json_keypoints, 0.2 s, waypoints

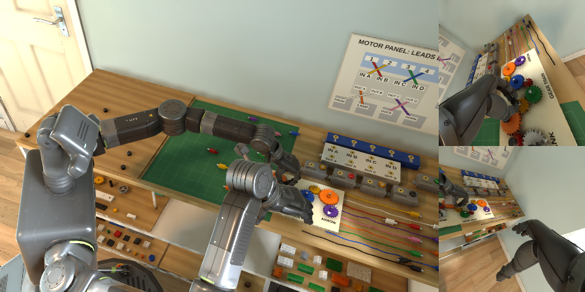R 565 -217 324, 0 0 -100, 100 0 0, 96, tips 15 -12 123, 21 106 124, 4 106 125, -13 107 122, -28 104 102. L 738 49 72, 0 0 -100, -94 34 0, 11, tips 15 -34 124, 24 -60 125, 6 -60 125, -10 -43 56, -22 -42 51. Base. Camera 268 -631 1058, 21 66 -72, 96 -27 4
{"right": {"points": [564.9, -217.5, 443.7, 506.6, -217.1, 323.9, 622.6, -217.3, 323.6], "thumb": [14.9, -12.0, 123.1], "index": [21.1, 105.6, 124.2], "middle": [3.9, 106.3, 125.3], "ring": [-12.6, 106.7, 121.6], "little": [-28.1, 104.4, 102.2]}, "left": {"points": [738.5, 48.7, 191.7, 723.9, 54.0, 71.7, 752.9, 43.3, 71.7], "thumb": [15.3, -34.3, 124.0], "index": [23.5, -60.2, 125.4], "middle": [6.2, -60.3, 125.3], "ring": [-9.8, -43.0, 56.0], "little": [-21.8, -42.0, 50.6]}, "base": [0.0, 0.0, 0.000]}

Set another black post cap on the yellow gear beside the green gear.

{"right": {"points": [564.9, -217.1, 443.7, 506.7, -216.9, 323.8, 622.7, -217.0, 323.6]}, "left": {"points": [737.9, 49.7, 191.7, 728.9, 52.9, 71.6, 747.6, 46.0, 71.7], "thumb": [16.1, -42.1, 121.9], "index": [22.5, -56.9, 124.4], "middle": [6.7, -55.7, 123.4], "ring": [-9.9, -43.2, 55.9], "little": [-21.4, -42.0, 50.5]}, "base": [0.3, -0.3, 0.000]}
